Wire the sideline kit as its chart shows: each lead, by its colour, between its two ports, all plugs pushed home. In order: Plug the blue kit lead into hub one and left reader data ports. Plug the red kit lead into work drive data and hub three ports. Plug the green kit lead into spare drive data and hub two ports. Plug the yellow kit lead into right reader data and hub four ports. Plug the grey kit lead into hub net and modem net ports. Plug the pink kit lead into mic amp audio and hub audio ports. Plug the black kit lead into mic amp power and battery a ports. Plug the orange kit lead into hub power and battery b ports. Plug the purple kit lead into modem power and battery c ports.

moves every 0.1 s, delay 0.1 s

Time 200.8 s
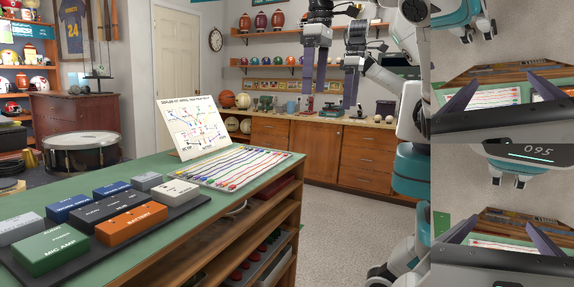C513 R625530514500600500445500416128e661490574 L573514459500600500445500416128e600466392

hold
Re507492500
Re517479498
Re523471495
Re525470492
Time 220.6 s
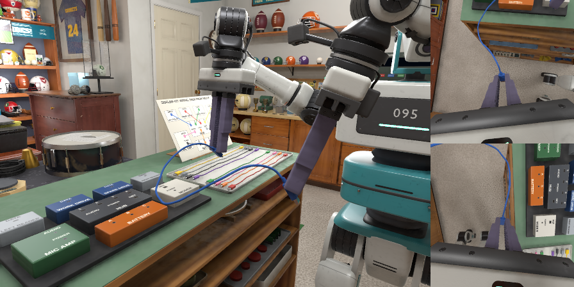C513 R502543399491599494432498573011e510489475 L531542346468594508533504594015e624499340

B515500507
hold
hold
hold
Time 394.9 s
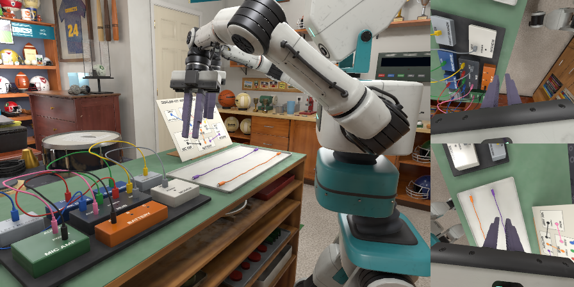C513 R499542527493600496451500587016e570496559 L486542440490594467596500471016e520479392

B499500437
B499500445
R499499499 L500500499 B499500455
B499500467
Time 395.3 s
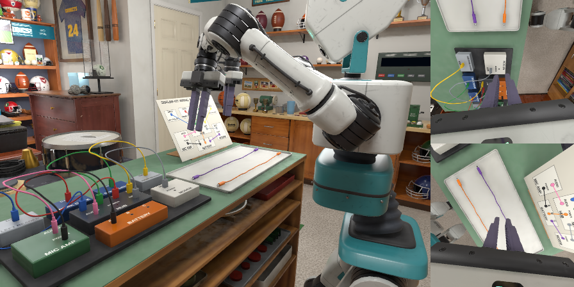C513 R517542548492600497469500595016e593496565 L488542465484594470588500453016e511479411

R499500499 L499500499 B499500479
B500500491
R499500499500499500500 L499500498
hold
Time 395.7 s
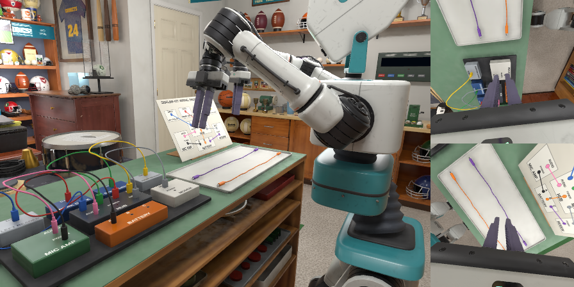C513 R525542554492600498476500597016e602496566 L490542473481594471585500447016e509479418

L500500500
hold
hold
hold
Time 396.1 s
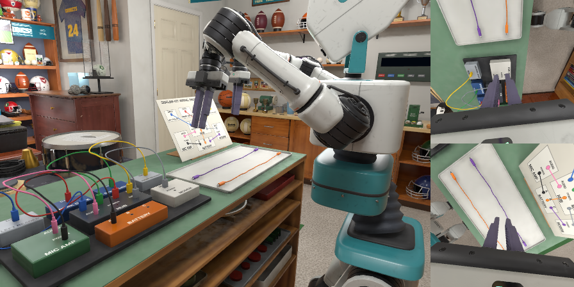C513 R524542554492600498475500597016e601496566 L489542473481594471585500447016e509479417

R514510507501495495500 L505510503498501501500
R530521516503489490500 L510521506496502502500
R541530523505486486500 L514529509495502503500
R545533525506484485500e516505509 L516533510495503504500
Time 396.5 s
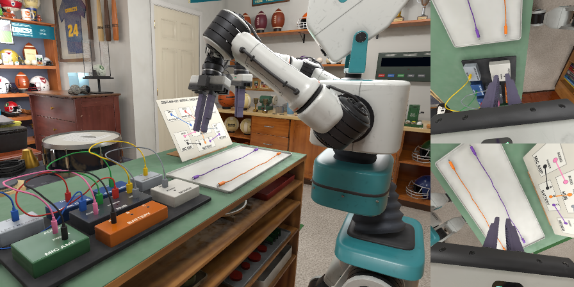C513 R530547557499600500467500594016e603497568 L491547474480593469584500446016e509480420

R548534525508483484500e518501508 L517535510495503504500
R549534526509482484500e519499507 L517534510495503504500
R548534526509482485500e519499506 L517534510495503504500
R548534526510483486500e520504507 L516535511495503504500
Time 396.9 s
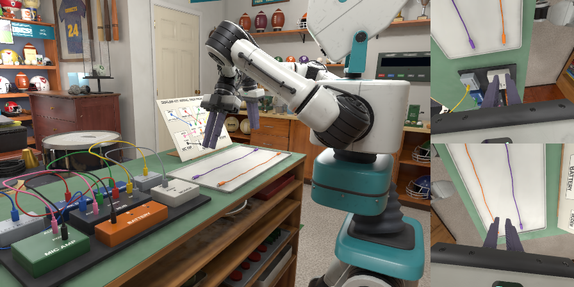C513 R553564570522596517441499581016e613499573 L499563479472588462581500442016e511486434

R548534526512483486500e520510509 L516535511495503504500
R547534525512483487500e520512509 L516534510495503504500
R542530522511485489500e519510507 L514530509496502503500
R534524517509488492500 L512524507497502503500
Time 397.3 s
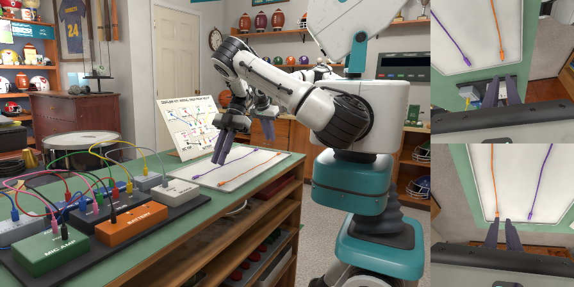C513 R573578582532586540422500563016e622503576 L506578484465583456579500438016e515494448

R519513509506493496500 L507514504
R506504503
L500500500500500500500
hold
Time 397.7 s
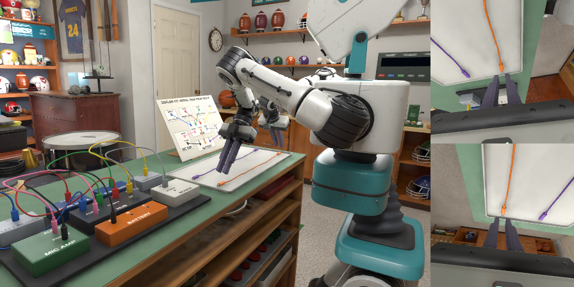C513 R580583585532581549417499556016e625505577 L509583485463581454578500437016e516496451

hold
R500507500500501499500 L499507500
R501514501 L499514499
R501517501499501500500 L500517500
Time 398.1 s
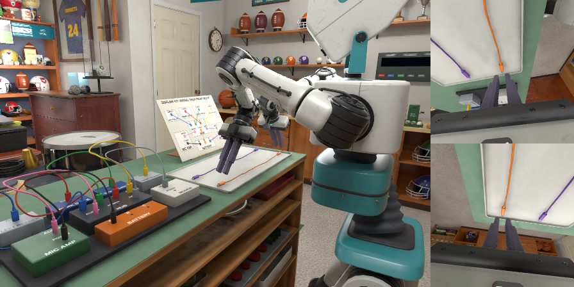C513 R580584585533581549417500556016e624505577 L509584485463581454578500437016e516497451

R500515500 L501516500
R500513500500501500500 L500513500
R500510500 L499510500
R500508500 L500508500
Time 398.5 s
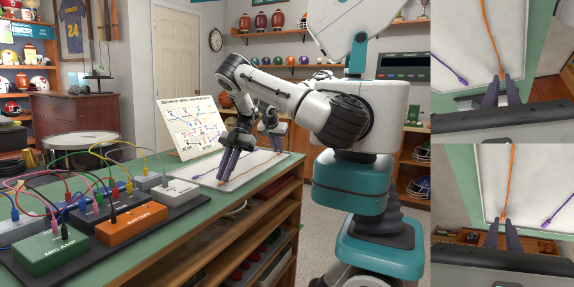C513 R580591586534581548418501558016e622508578 L509591485463581454578500437016e516501453

R500506500 L500506500
R500504500
L500502500500500499500
hold
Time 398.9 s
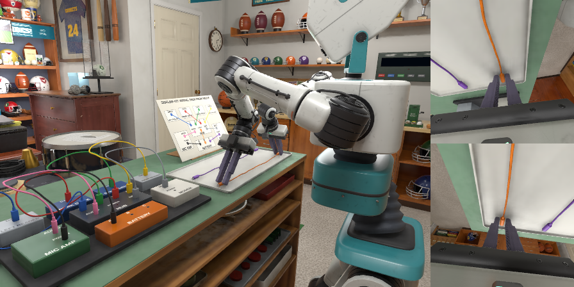C513 R580593586534581548418500558016e622509578 L509593485463581454578500437016e515502453

hold
R500502500499500500484 L500502500500500500484
hold
hold
hold
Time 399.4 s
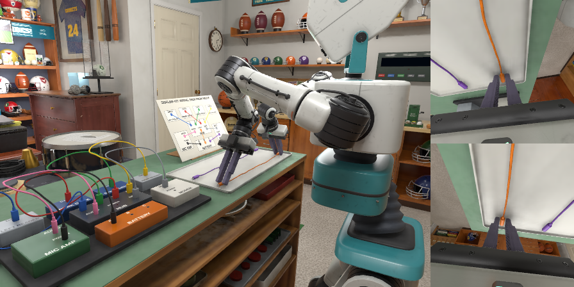C513 R580593586534581548418500558016e622509578 L509593485463581454578500437011e515502453

hold
hold
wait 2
R500492498498500501500 L500494500501500498500
R498481497496501503500 L500485501503500497500
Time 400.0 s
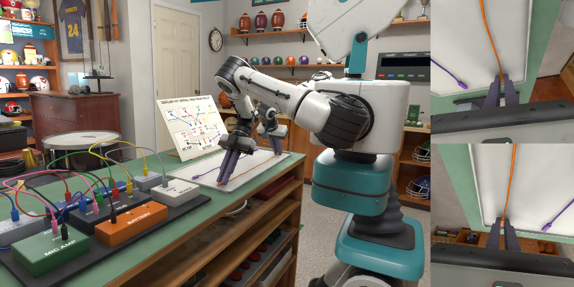C513 R580593585534581548418500557010e622509578 L509593485463581454578500437010e515502453

R490468494493504505500 L499474504506498496500
R483461490491508507500 L496469506508497494500
R474456487489513510500e499482495 L490466510510496491500e490481474
R468454484488517512500 L486464513513494489500
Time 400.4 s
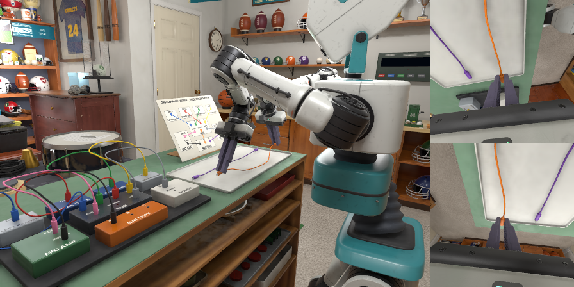C513 R573576581529590532425500567010e626503577 L507580488473589464580500440010e511494443

R465453482488519513500 L485462515515493489500
R465457482489519513500 L484463516516492489500
R466466483492521513500 L482464517516491490500
R467474484494522511500 L481466517516491490500
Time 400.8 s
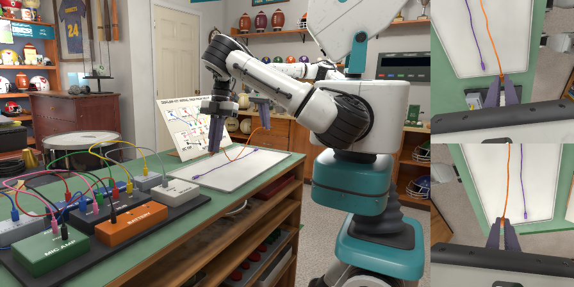C513 R560559574518598511445501583010e623498575 L500565494489598482586500449010e507490433

R468481485496523510500 L480471518516489492500
R469484485497524509500e488490493 L479476519515487493500
R470485485498525509500 L479480521514486494500
R469485485499525509500 L478482521514485495500
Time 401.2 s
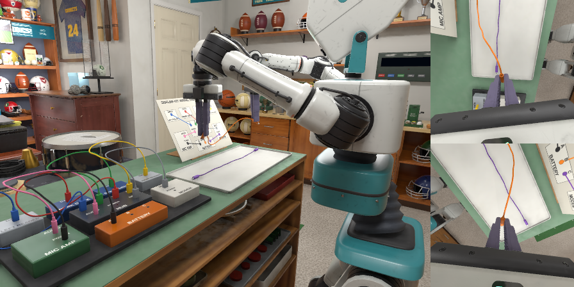C513 R546551567506600501478501598010e617495572 L491553502502600504593499464010e504491426

R469486485500525509500 L478482521514484497500
R470486485501524509500 L477482521514484498500
R474487487501521508500 L480484519513486498500
R478489490501517507500 L484487515511489499500
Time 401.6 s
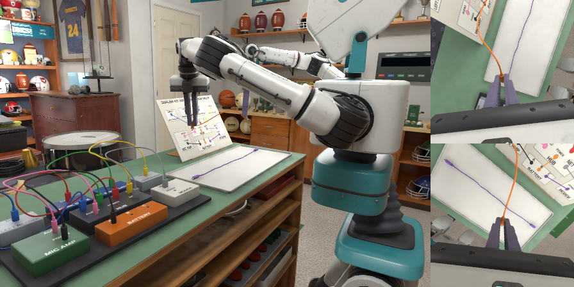C513 R533544560494600501514500599010e612491568 L482545511504597525599500487010e503492423

R487494494501510504500 L491492509506494500500
L497497503502498500500
L500500501
hold
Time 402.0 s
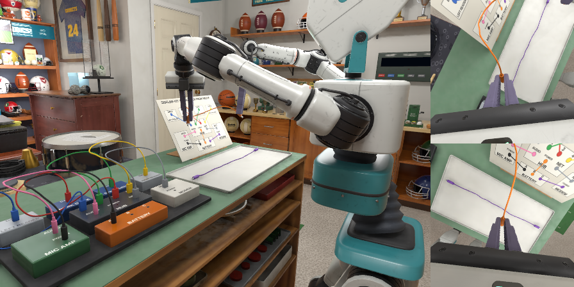C513 R529542558489599503527500596010e609488566 L478542514502594533600500495010e502492422

R500500500500500500500
hold
hold
hold
